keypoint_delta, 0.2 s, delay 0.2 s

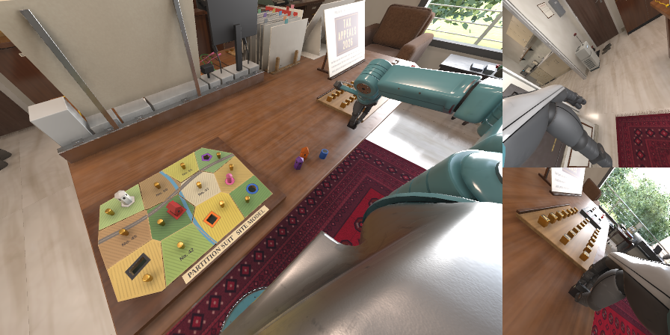R 403 400 546, 0 100 0, 79 0 61, 9, tips 15 34 124, 24 58 126, 6 58 125. L -389 126 -452, 0 100 0, 98 0 -21, 96, tips 15 12 123, 21 -106 124, 4 -106 125. Base. Head -39 52. Camera 435, 0 78 62, 100 0 0

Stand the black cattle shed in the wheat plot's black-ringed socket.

R452437488507499505490499498t502515495i498492497m499492496 L500500500 B500500500
